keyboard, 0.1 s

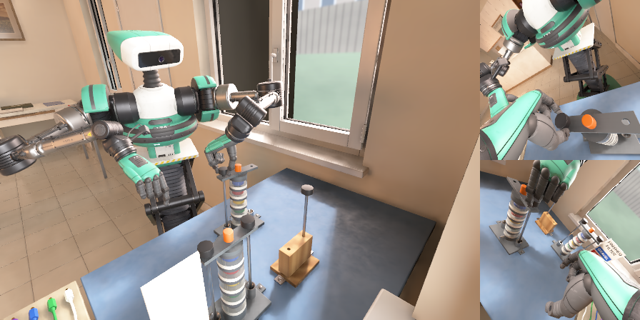R -261 369 586, 0 100 -1, 89 -1 -46, 49, tips 15 3 124, 15 90 125, 6 44 75, -10 40 66, -22 39 59. L -68 332 670, -1 100 0, 89 1 -46, 14, tips 15 -27 124, 16 -68 126, 6 -45 63, -10 -42 56, -22 -41 51. Base. Camera 583, -2 41 91, 100 5 0

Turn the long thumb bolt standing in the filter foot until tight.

L> e12 x14
